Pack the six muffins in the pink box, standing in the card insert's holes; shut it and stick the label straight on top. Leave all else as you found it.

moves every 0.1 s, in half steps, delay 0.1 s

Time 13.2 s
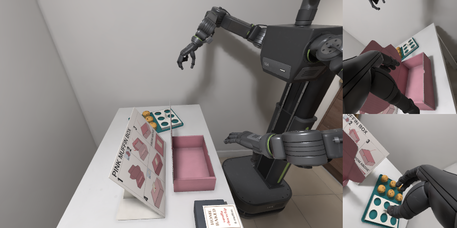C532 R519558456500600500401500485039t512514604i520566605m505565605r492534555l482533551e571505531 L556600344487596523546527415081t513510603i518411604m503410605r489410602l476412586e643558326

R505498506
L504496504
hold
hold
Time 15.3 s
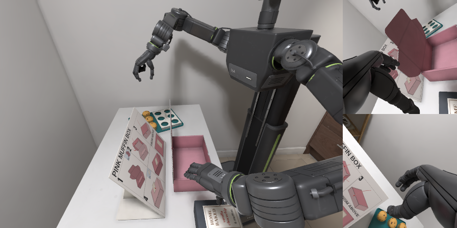C532 R468559419500600500404500472039t512514604i520566605m505565605r492534555l482533551e509505500 L520600313484596521557527422081t513510603i518411604m503410605r489410602l476412586e609558306

hold
hold
hold
hold
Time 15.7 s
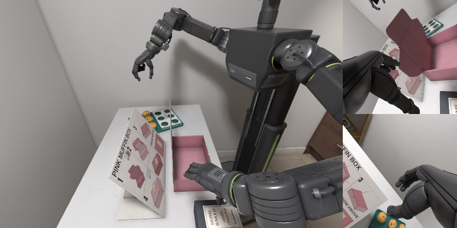C532 R469558419500600500404500472039t512514604i520566605m505565605r492534555l482533551e509505500 L521599313484596521557526422081t513510603i518411604m503410605r489410602l476412586e609558307

hold
hold
L502496504
hold
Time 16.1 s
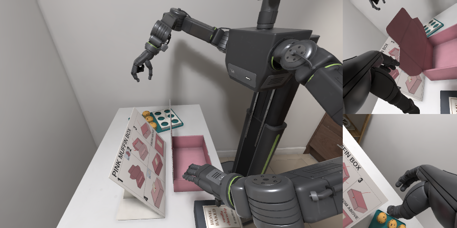C532 R468558419500600500404500472039t512514604i520566605m505565605r492534555l482533551e509505500 L520600313484596521557527422081t513510603i518411604m503410605r489410602l476412586e608558307

hold
hold
hold
R502500502
